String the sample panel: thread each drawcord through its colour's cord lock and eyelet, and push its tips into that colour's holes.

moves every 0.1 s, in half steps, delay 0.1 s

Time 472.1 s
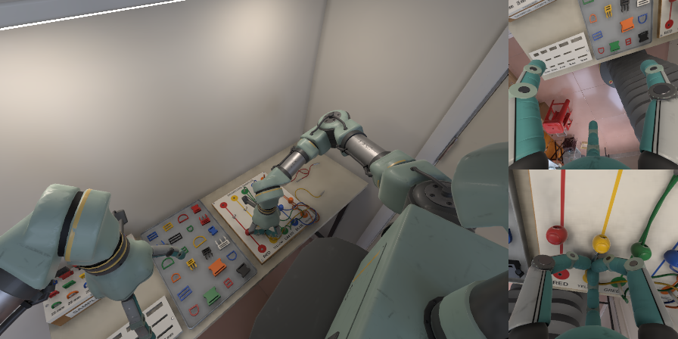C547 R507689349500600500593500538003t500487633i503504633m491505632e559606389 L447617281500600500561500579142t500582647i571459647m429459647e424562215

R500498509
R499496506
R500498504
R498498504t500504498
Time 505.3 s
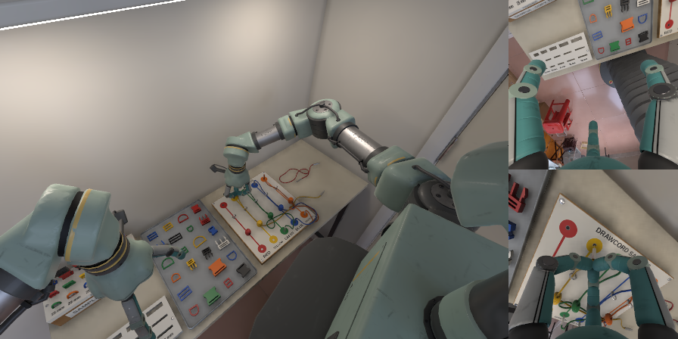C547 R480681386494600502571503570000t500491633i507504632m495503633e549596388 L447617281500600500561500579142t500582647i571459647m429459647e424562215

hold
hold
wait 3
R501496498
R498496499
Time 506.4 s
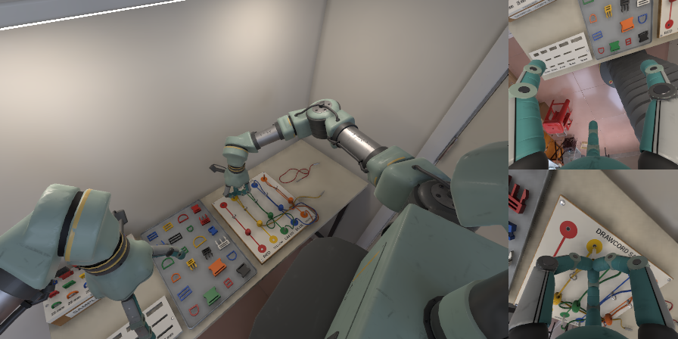C547 R479681386494600502571503570000t500491633i507504632m495503633e549596388 L447617281500600500561500579142t500582647i571459647m429459647e424562215

hold
hold
hold
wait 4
R500498500
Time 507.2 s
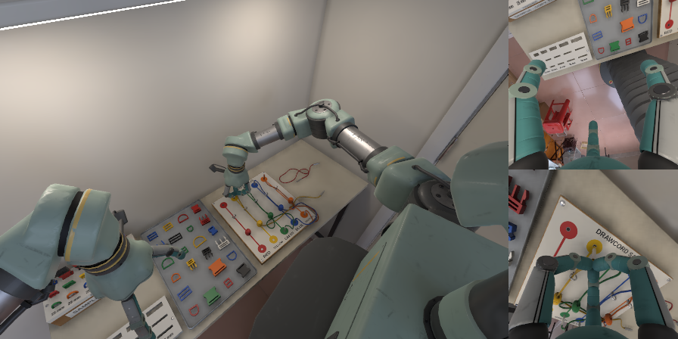C547 R479681386494600502571503570000t500491633i507504632m495503633e549596388 L447617281500600500561500579142t500582647i571459647m429459647e424562215

hold
hold
R501498498
R501500498
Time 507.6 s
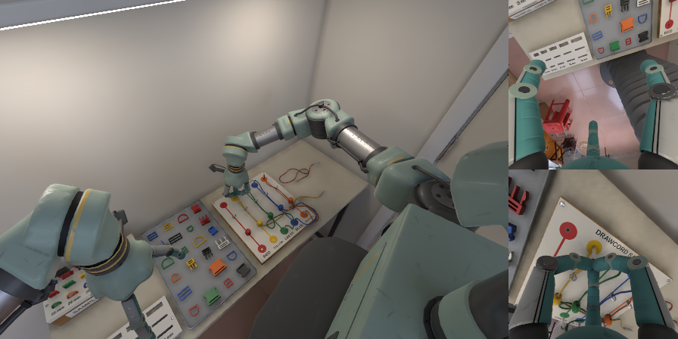C547 R479681386494600502571503570000t500491633i507504632m495503633e548596388 L447617281500600500561500579142t500582647i571459647m429459647e424562215

hold
R501500498
R501500498
hold
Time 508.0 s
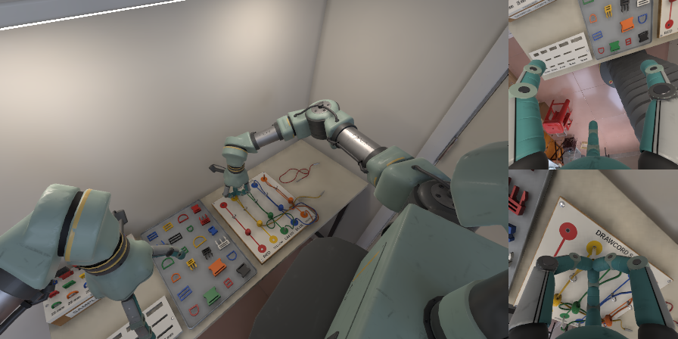C547 R479682386494600502571503570000t500491633i507504632m495503633e548597388 L447617281500600500561500579142t500582647i571459647m429459647e424562215

R503500499
hold
hold
hold
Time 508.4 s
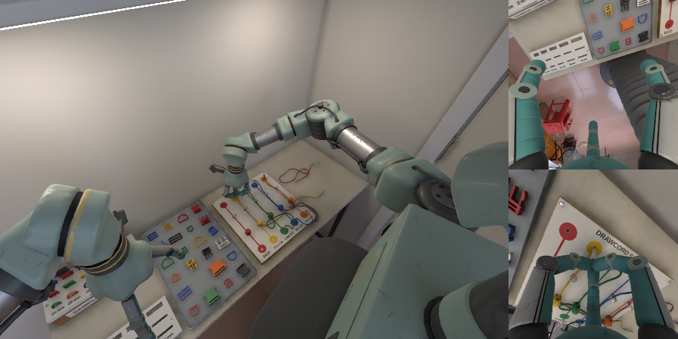C547 R479682386494600502571503570000t500491633i507504632m495503633e548597388 L447617281500600500561500579142t500582647i571459647m429459647e424562215

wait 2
R497500501499500497500
R495500502499500493500
R494502504498500490500
R494504504498498490500
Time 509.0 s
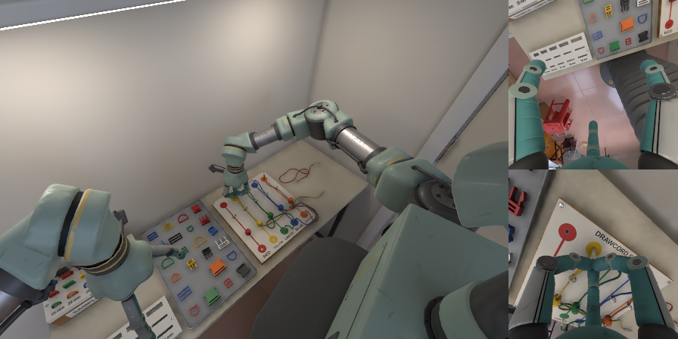C547 R478682386495600501571503570000t500491633i507504632m495503633e547597387 L447617281500600500561500579142t500582647i571459647m429459647e424562215

R497508503
R500510500
R503512497
R503512497
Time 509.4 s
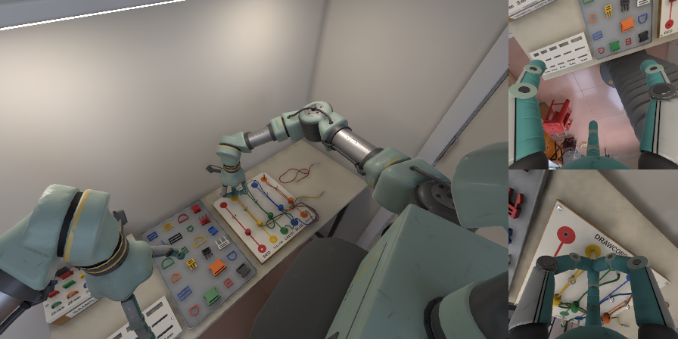C547 R477683387499600500571500571000t500491633i507504632m495503633e543597386 L447617281500600500561500579142t500582647i571459647m429459647e424562215

R503514499
R504516500
hold
hold
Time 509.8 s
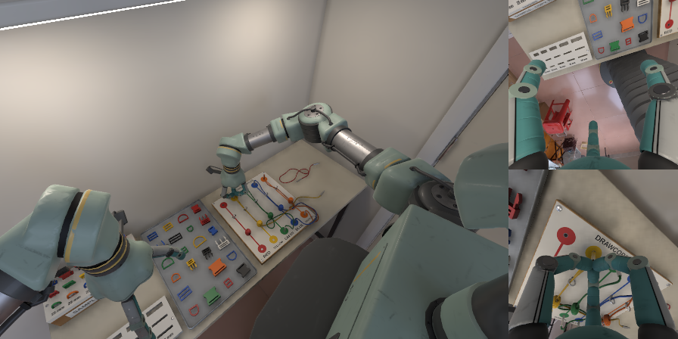C547 R477684387499600500570500571000t500491633i507503632m495503633e543598386 L447617281500600500561500579142t500582647i571459647m429459647e424562215

hold
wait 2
R503502499
R503498499
R503494499
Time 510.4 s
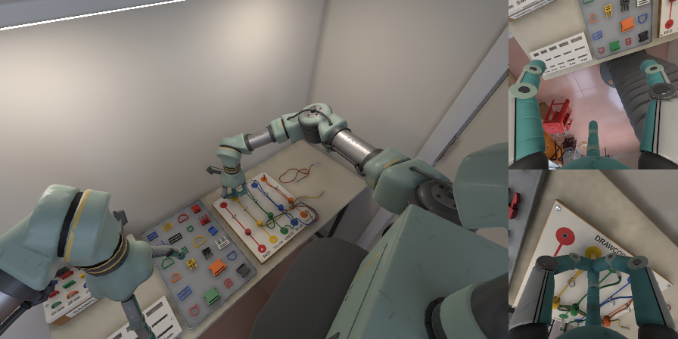C547 R477684387499600500570500571000t500491633i507504632m495503633e543598386 L447617281500600500561500579142t500582647i571459647m429459647e424562215

R503492499
R503492499
hold
hold
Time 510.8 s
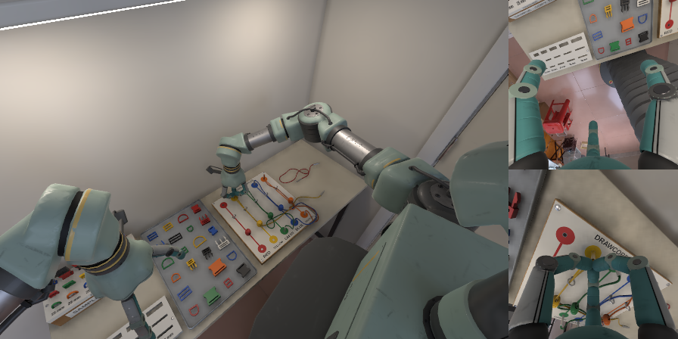C547 R477684387500600500570500571000t500491633i507504632m495503633e543598386 L447617281500600500561500579142t500582647i571459647m429459647e424562215

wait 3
R501494498
R501492498t500502498i499500499m502498497
R501490498t500497499i503502500m496502499
R503488499t500494499i506504500m492505499
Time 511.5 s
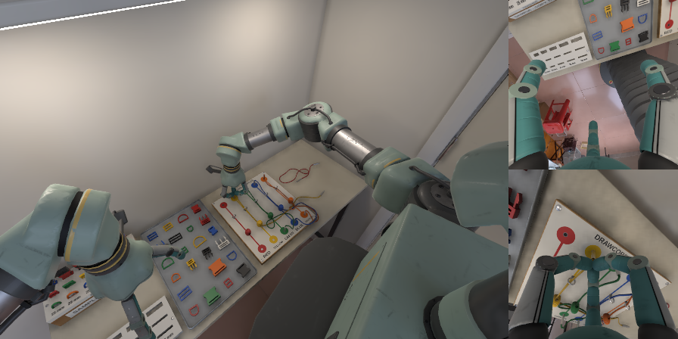C547 R477683387500600500571500571000t500491633i508504632m495503633e543597386 L447617281500600500561500579142t500582647i571459647m429459647e424562215

R503486497t500493500i506504501m491505500
R505480498500502500500t500496500
R517464497500510500500m497502500
R536448499500522500500
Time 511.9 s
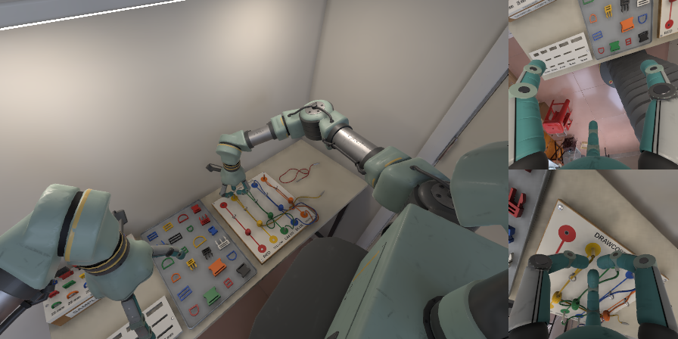C547 R477681387500600500571500570015t500484632i513507632m487508633e544596386 L447617281500600500561500579142t500582647i571459647m429459647e424562215

R571454499500544500500
R606476499500564500500
R628494498500578500500
R632498498498582499500
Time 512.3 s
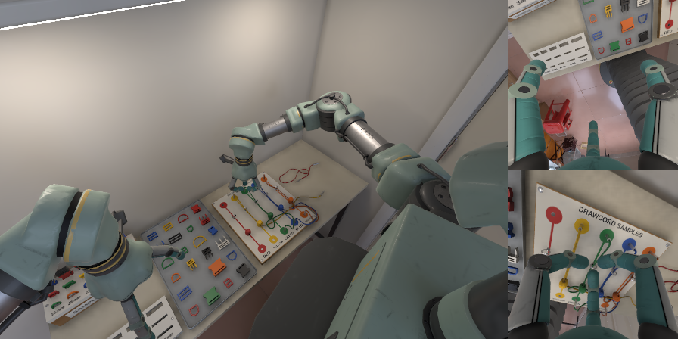C547 R491674387499600501588500547016t500484632i514508633m486508632e555591390 L447617281500600500561500579142t500582647i571459647m429459647e424562215

R631498497498582499500
R630498499498582499500
R631498497501582498500
R631498497501582498500
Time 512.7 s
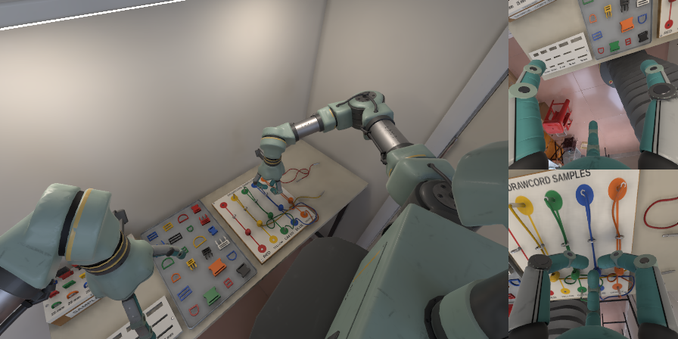C547 R515674387499600500600501497016t500484632i514508633m486508632e579592393 L447617281500600500561500579142t500582647i571459647m429459647e424562215

R629496496500582500500
R628498498498582499500
R628502498498582499500
R626512497498580499500
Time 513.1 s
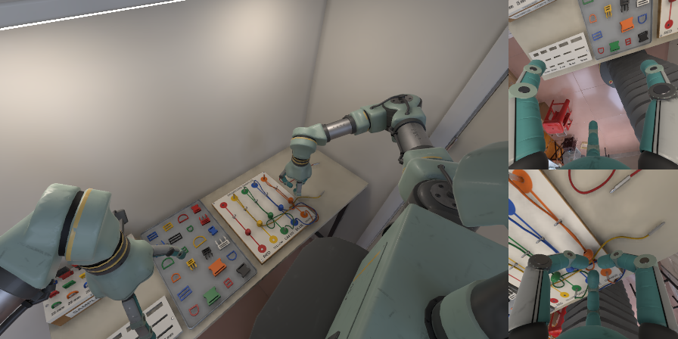C547 R538674387500600500585500448016t500484632i514508633m486508632e603593390 L447617281500600500561500579142t500582647i571459647m429459647e424562215

R614536496500572500500
R596560497501560498500
R569566498501544498500
R547556499501530498500
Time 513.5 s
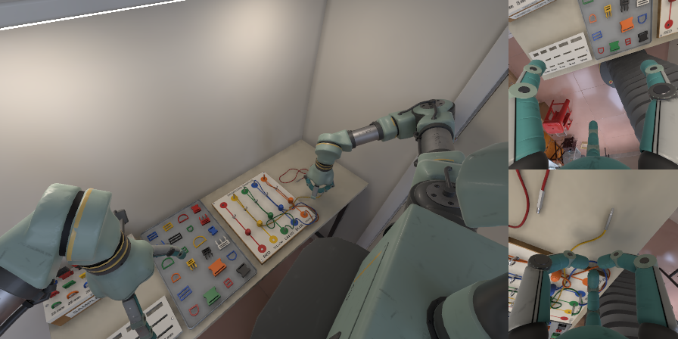C547 R558682387500600500555500417016t500484632i514508633m486508632e621593383 L447617281500600500561500579142t500582647i571459647m429459647e424562215

R523532497500514500500
hold
R501500498
hold
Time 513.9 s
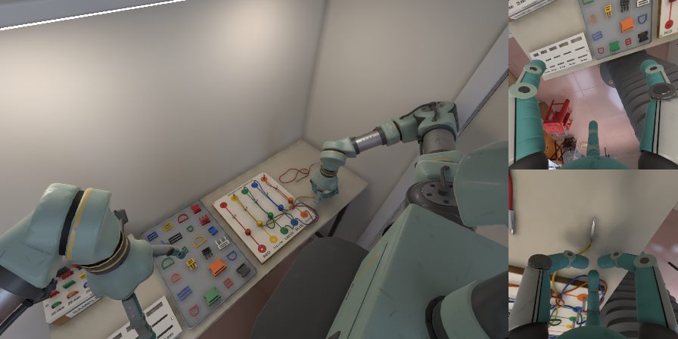C547 R562688387500600500547500412016t500484632i514508633m486508632e623594381 L447617281500600500561500579142t500582647i571459647m429459647e424562215

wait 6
R499496497
hold
hold
R506508507500496500500
R510520516500492500500
R513526521500490500500
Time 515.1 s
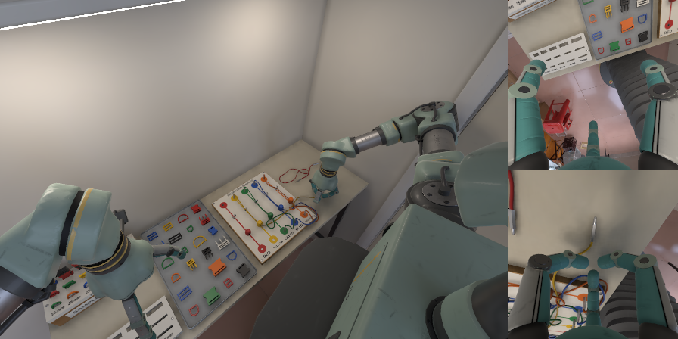C547 R562689387500600500548500412016t500484632i514508633m486508632e623594382 L447617281500600500561500579142t500582647i571459647m429459647e424562215

R510524518500492500500
R505520509502494501500
R501516503
R501510498
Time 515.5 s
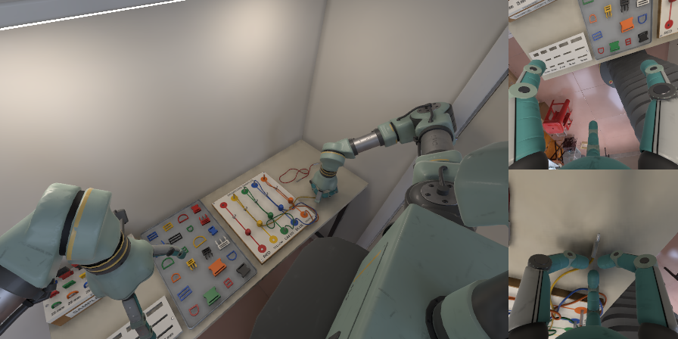C547 R564694391500600500552500415016t500484632i514508633m486508632e622595382 L447617281500600500561500579142t500582647i571459647m429459647e424562215

R501502498500500500500
hold
hold
hold
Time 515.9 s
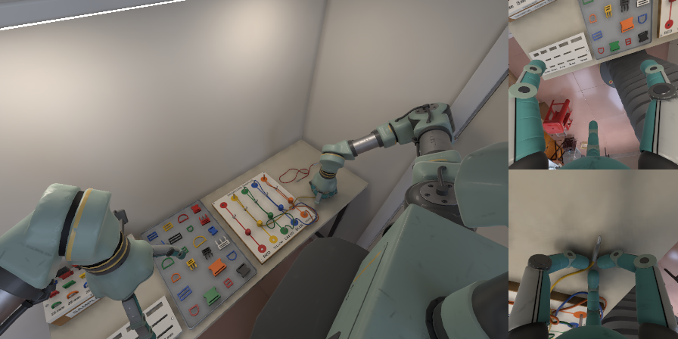C547 R564695391500600500553500415016t500484632i514507632m486508632e621596382 L447617281500600500561500579142t500582647i571459647m429459647e424562215

Rt500505500i496498500m504498500
hold
Ri496498500m504498500
Rt500504500i496498500m504497500
Rt500504500i496498500m504497500
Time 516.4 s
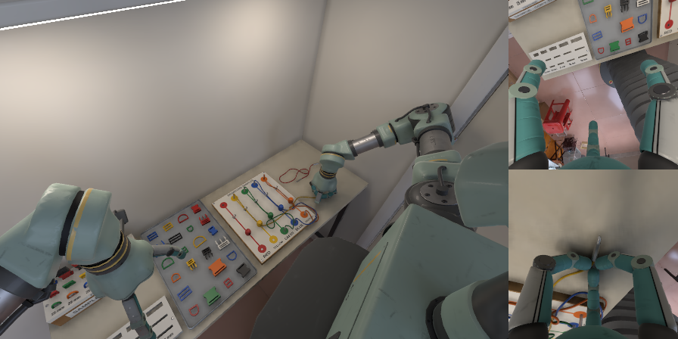C547 R564695391500600500553500415008t500489632i510506632m490506632e621596382 L447617281500600500561500579142t500582647i571459647m429459647e424562215

Rt500504500i496498500
Rt500504500i496498500m504498500
Rt500505500i496497500m504497500
Rt500503500i495497500m505497500
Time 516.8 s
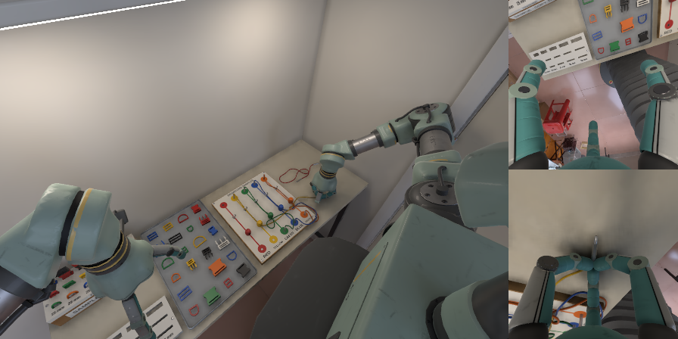C547 R564695391500600500553500415001t500492633i507505633m493504633e621596382 L447617281500600500561500579142t500582647i571459647m429459647e424562215

Rt500501499i499499499m501499499
Rt500505497i495496496m505497496
Rt500507495i493496494m507496494
hold
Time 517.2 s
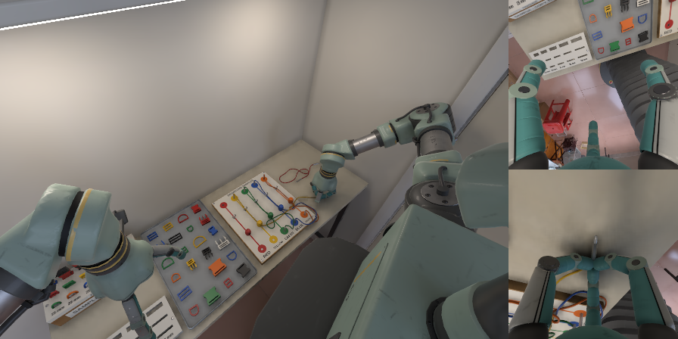C547 R564695391500600500553500415000t500492634i507505634m493504634e621595382 L447617281500600500561500579142t500582647i571459647m429459647e424562215

Rt500506496
R502500496
R502498496
R502494496
R502488496
R499474497500502500500i494496496m506496496
